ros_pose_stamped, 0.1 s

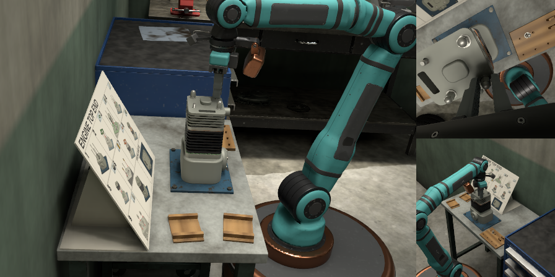R 405 70 234, 0 0 -100, -30 -95 0, 19. Camera 665 1305 728, -17 -88 -45, -98 15 9
pose: {position: {x: 0.4050, y: 0.0699, z: 0.2338}, orientation: {x: 0.989, y: -0.151, z: -0.002, w: 0.000}}
gripper: {position: 0.0191}

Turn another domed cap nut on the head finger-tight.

pose: {position: {x: 0.4050, y: 0.0699, z: 0.2338}, orientation: {x: 0.988, y: -0.152, z: -0.002, w: 0.000}}
gripper: {position: 0.0000}
